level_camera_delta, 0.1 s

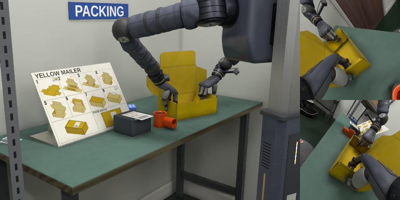R 296 433 1783, -11 99 -5, -82 -12 -55, 26, tips 16 25 124, 23 66 125, 6 65 124, -10 43 56, -21 40 56. L 91 439 1664, -9 100 2, -86 -7 -51, 3, tips 16 -36 123, 24 -55 123, 7 -54 122, -10 -44 55, -22 -42 51. Base. Camera 486, 0 23 97, 100 0 0

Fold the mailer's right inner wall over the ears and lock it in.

R506527502500501493484t500515496i499496499m500497499r500499506l501500500 L498516494497500499497t505460477i497513494m498512494r500501501l501500500 B500500500
